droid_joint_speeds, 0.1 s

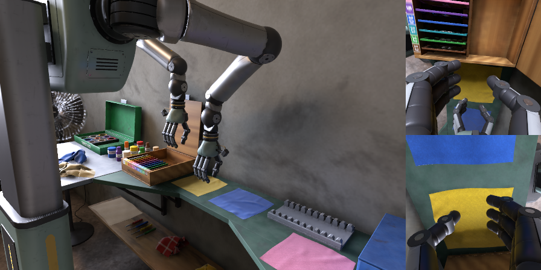R joints 84 28 -123 101 -55 -12 -13, 450 -148 56, 0 1 -100, -99 11 0, 40, tips 0 -30 145, 23 28 146, 0 28 147, -23 28 146. L joints 98 10 -121 103 -60 1 -2, 449 29 158, -1 1 -100, 100 -6 -1, 40, tips 0 31 145, 23 -27 147, 0 -27 147, -23 -27 147. Torso joints 886. Base. Camera -295 -742 454, 74 63 -24, 65 -76 2

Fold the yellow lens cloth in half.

[0.00, 0.00, 0.00, 0.00, 0.00, 0.00, 0.00, 0.68, 0.000, 0.000, 0.000, 0.000, 0.000, 0.000, 0.000, 0.000, 0.000, 0.000, 0.000, 0.000, -0.22, -0.42, -0.07, -0.57, 0.07, 0.05, -0.30, 0.68, 0.000, 0.000, 0.000, 0.000, 0.000, 0.000, 0.000, 0.000, 0.000, 0.000, 0.000, 0.000, -0.001, 0.000, 0.000, 0.00]
